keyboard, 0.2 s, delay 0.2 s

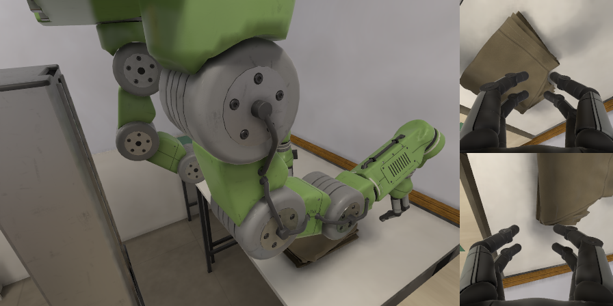R 411 486 572, -4 97 26, -49 -24 84, 55, tips 18 -35 147, 18 36 146, -18 35 147, -18 -35 147. L 181 504 754, 15 99 8, 22 -12 97, 33, tips 18 29 146, 18 -20 146, -18 -21 145, -18 21 145. Base. Camera 684, -3 44 90, 100 6 0

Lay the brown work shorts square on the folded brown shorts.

L> d16 f8 w9 i1 e6 j2 z3 thumb 0 6 2 index 0 -12 3 middle 0 -12 3 ring 0 12 3
